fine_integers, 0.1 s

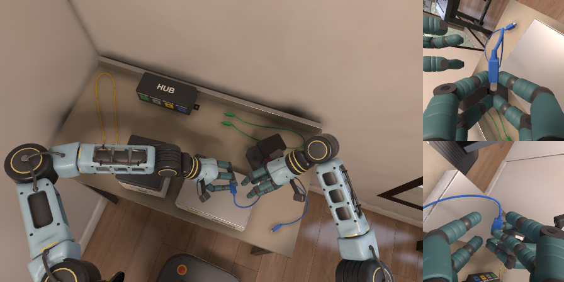R 444 -28 244, -50 50 -71, -50 50 71, 29, tips 19 -23 131, 19 23 131, -19 23 131, -19 -23 131. L 450 42 203, 25 -70 -67, -50 50 -71, 5, tips 19 11 130, 19 -11 131, -19 -5 130, -19 5 130. Base. Camera 217 2 1084, 34 15 -93, 40 -92 0
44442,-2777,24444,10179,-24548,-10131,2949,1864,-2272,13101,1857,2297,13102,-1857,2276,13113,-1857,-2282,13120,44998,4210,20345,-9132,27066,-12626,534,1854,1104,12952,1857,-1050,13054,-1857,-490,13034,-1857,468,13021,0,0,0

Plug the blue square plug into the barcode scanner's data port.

44240,-2581,24266,9830,-24796,-10163,3031,1864,-2382,13103,1857,2352,13099,-1857,2311,13121,-1857,-2316,13128,44981,4213,20345,-9129,27068,-12635,0,1854,-896,11945,1857,2065,11005,-1857,2453,10859,-1857,-2489,10832,6,3,-1
